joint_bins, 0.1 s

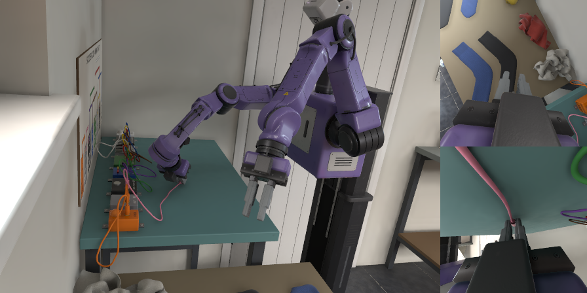R joints 96 -13 45 44 -1 -141 46, 499 -77 840, -42 -57 -71, 80 -60 0, 10. L joints 162 -14 -27 124 16 -21 28, 466 445 993, 34 42 -84, 77 -64 -1, 20. Torso joints 687. Base. Camera 777 1058 1349, -32 -90 -31, -95 30 11

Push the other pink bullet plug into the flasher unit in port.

140 140 139 143 121 141 131 1 128 128 128 128 128 127 128 55 128 128 128 128
